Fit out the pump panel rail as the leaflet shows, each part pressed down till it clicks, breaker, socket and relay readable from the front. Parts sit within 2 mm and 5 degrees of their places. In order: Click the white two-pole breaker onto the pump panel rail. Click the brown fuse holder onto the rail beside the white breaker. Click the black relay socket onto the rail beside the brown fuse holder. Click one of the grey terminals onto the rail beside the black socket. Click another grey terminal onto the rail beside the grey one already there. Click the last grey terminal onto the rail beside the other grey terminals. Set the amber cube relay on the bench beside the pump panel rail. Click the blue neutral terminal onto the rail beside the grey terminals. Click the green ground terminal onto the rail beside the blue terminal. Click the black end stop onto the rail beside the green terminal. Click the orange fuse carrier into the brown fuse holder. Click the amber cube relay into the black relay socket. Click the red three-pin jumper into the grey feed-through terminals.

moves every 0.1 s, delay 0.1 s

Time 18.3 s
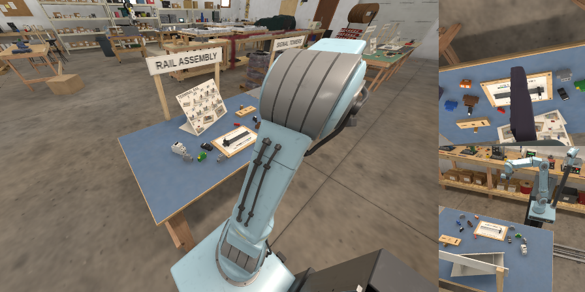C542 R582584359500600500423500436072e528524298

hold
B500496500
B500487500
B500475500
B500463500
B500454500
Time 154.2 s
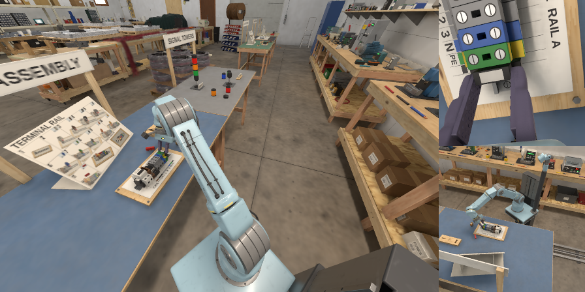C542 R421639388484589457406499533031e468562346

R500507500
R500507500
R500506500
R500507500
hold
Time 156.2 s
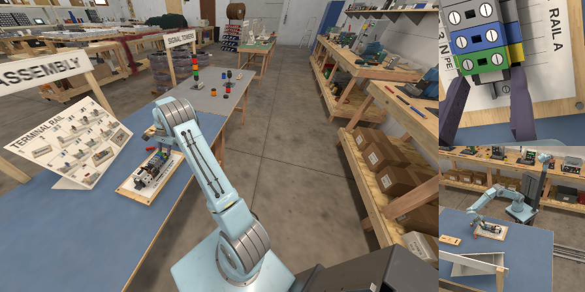C542 R421642388484589457406499533040e468562346

R500496501
R500492502
R500488502
R503487502502497500500
R512490503506491503500
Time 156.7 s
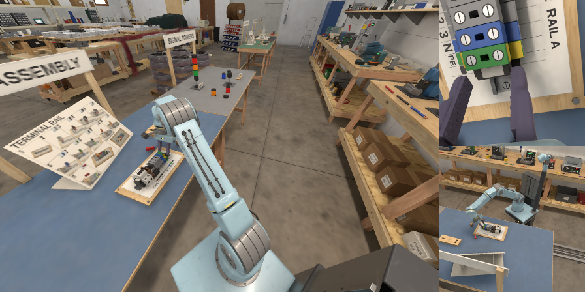C542 R421638389484589457406499533040e469561346

R521495505509484505518
R529499507512478505500
R532502507514474505500
R534502508514472505500
R533502508513472504500
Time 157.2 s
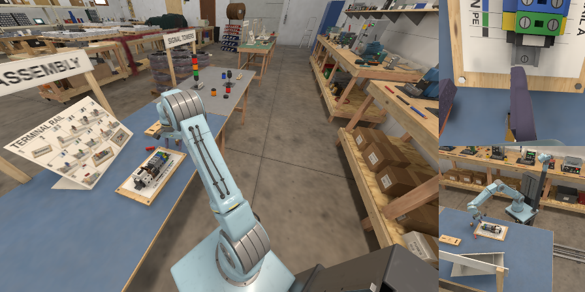C542 R435636392490595471401487494058e478552343

R534502508513472502500
R534502508513471501500
R533502508512472500500
R532502508511474499500
R528502507510477498500
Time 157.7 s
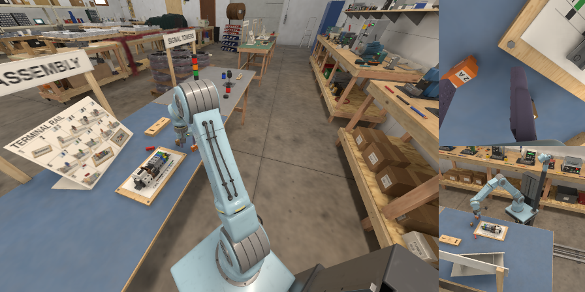C542 R454638397497600491420492441058e488544339

R521504505507482498500
R511508502504489499500
R505509501
R502505501501499500500
hold
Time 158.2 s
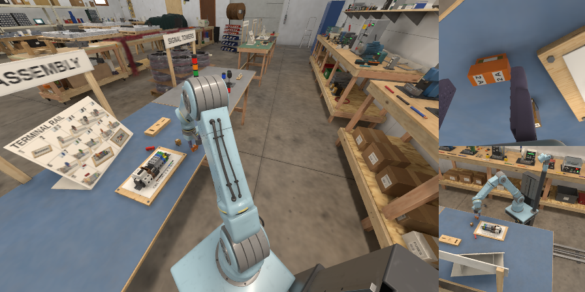C542 R461640399500600500436500423058e491543339

hold
hold
R498503502
R495506504
R494512506
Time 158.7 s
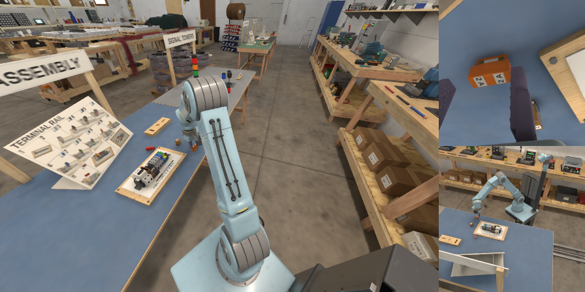C542 R461642400500600500436500423058e491544339

R495516507500499500500
R498515506
R500511503
R501505501
hold
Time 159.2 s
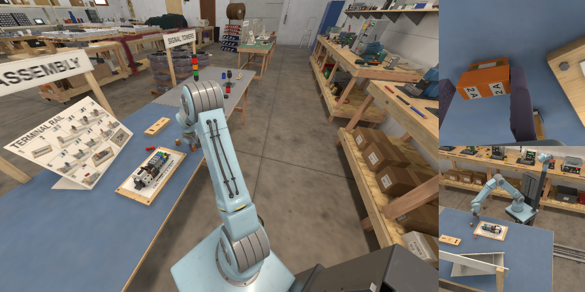C542 R459648402500600500437500422058e488548344

hold
R500500500500500500460
R500500500500500500460
R500500500500500500460
R500500500500500500460
R500500500500500500490
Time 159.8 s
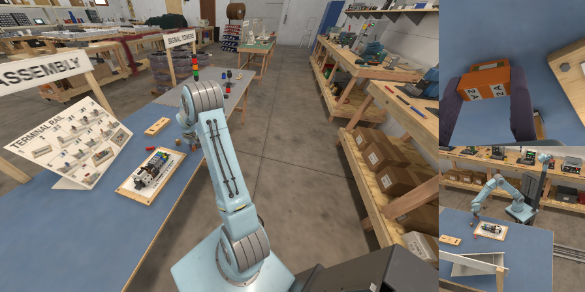C542 R460648402500600500437500422045e488548344

R500500500500500500490
R500500500500500500490
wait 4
R500493500
R499485499
R497474496500496500500
R493467492500490500500
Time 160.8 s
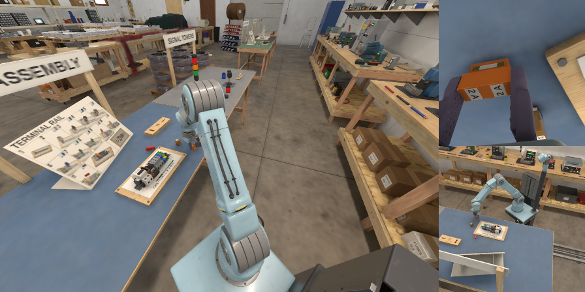C542 R459644402500600500437500422045e490545341

R487471485500482500500
R481479478500474500500
R478486474500470500500
R477490473500468500500
R477493474500468500500
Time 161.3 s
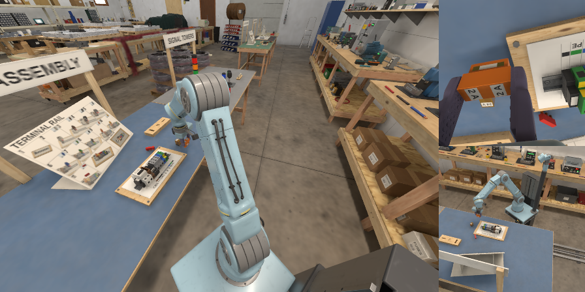C542 R450631391500600500477500403045e491539333

R477492474500469500500
R477492473500469500500
R477492473500469500500
R478492474500469500500
R478492474500469500500
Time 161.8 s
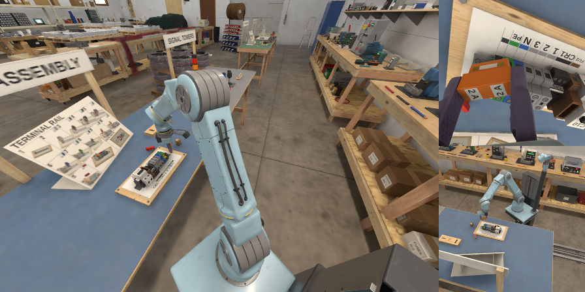C542 R437627376500600501537501407045e490536327

R477493474499470500500
R477492473499469500500
R478492474500469500500
R479494475500470500500
R481500478500475500500
